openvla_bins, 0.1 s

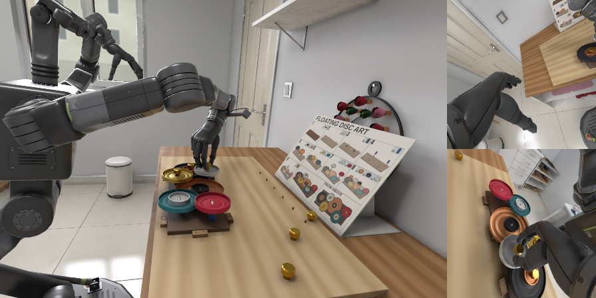R -55 46 807, -7 96 27, -52 20 -83, 30, tips 15 24 125, 23 69 126, 6 69 126, -10 40 66, -21 40 59. L -414 -297 1020, -7 96 27, -89 7 -46, 96, tips 15 12 123, 21 -106 124, 4 -106 125, -13 -107 122, -28 -104 102. Base. Camera 372, 7 -96 -27

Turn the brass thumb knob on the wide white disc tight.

128 128 128 128 128 128 81 128 128 128 128 128 128 128 128 128 128 128 128 128 128 128 128 128 128 128 128 128 255 128 128 128 128 128 128 128 128 128 128 128 128 128 128 128 128 128 128
